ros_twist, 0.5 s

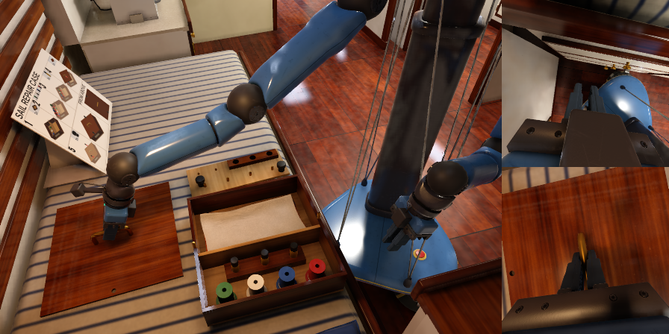R 625 -705 765, 28 -36 -89, -79 -61 0, 12. L 396 -24 726, 20 -28 -94, -82 -57 0, 14. Base. Camera 954 -131 1484, -65 -30 -70, -36 93 -7

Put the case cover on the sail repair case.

right_twist: {linear: {x: 0.000, y: 0.000, z: 0.017}, angular: {x: 0.00, y: 0.00, z: 0.00}}
right_gripper: {position: 0.000}
left_twist: {linear: {x: 0.000, y: 0.001, z: 0.015}, angular: {x: 0.00, y: 0.00, z: 0.00}}
left_gripper: {position: 0.014}
cmd_vel: {linear: {x: 0.000, y: 0.000}, angular: {z: 0.000}}
